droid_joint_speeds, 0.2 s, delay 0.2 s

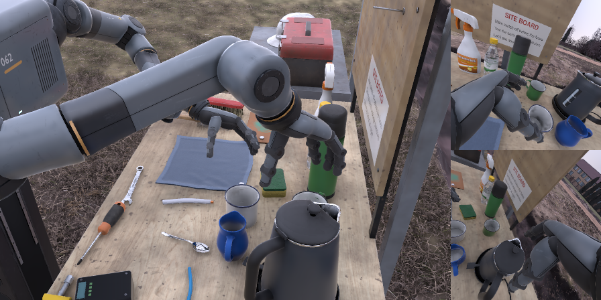R joints 74 59 -55 83 89 -67 -1, 703 -189 342, -2 -2 -100, 77 63 -3, 96, tips 17 -13 122, 29 102 125, 6 107 125, -18 107 121. L joints 18 67 -55 120 -15 -30 146, 550 114 162, 33 -76 -57, -92 -40 0, 96, tips 17 14 121, 29 -106 123, 6 -107 124, -18 -107 121. Torso joints 803. Camera 685 -755 761, -14 81 -56, 99 17 -1

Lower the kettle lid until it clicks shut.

done
